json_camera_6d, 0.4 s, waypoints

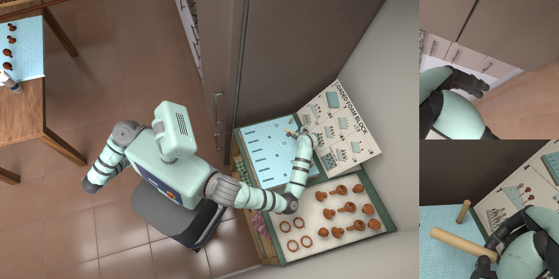R 447 -28 1392, -22 22 95, 60 -74 31, 2, tips 15 28 90, 16 47 92, 5 37 53. L -413 68 1662, -11 12 99, -61 77 -16, 81, tips 13 10 103, 18 -89 104, 3 -90 105. Base. Camera 2216, -3 -42 -91
{"right": {"position": [0.447, -0.028, 1.392], "rotation": [-0.771, -0.636, -0.031, 0.599, -0.740, 0.306], "gripper": 0.002, "thumb": [0.015, 0.028, 0.090], "index": [0.016, 0.047, 0.092], "middle": [0.005, 0.037, 0.053]}, "left": {"position": [-0.413, 0.068, 1.662], "rotation": [0.782, 0.624, 0.011, -0.614, 0.772, -0.161], "gripper": 0.081, "thumb": [0.013, 0.010, 0.103], "index": [0.018, -0.089, 0.104], "middle": [0.003, -0.090, 0.105]}, "base": [0.000, 0.000, 0.000]}

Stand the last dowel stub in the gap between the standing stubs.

{"right": {"position": [0.452, -0.037, 1.380], "rotation": [-0.884, -0.441, 0.153, 0.466, -0.818, 0.336], "gripper": 0.000, "thumb": [0.016, 0.032, 0.088], "index": [0.016, 0.042, 0.089], "middle": [0.005, 0.038, 0.053]}, "left": {"position": [-0.413, 0.068, 1.662], "rotation": [0.782, 0.623, 0.010, -0.614, 0.773, -0.161], "gripper": 0.081, "thumb": [0.013, 0.010, 0.103], "index": [0.018, -0.089, 0.104], "middle": [0.003, -0.090, 0.105]}, "base": [0.000, 0.000, 0.000]}
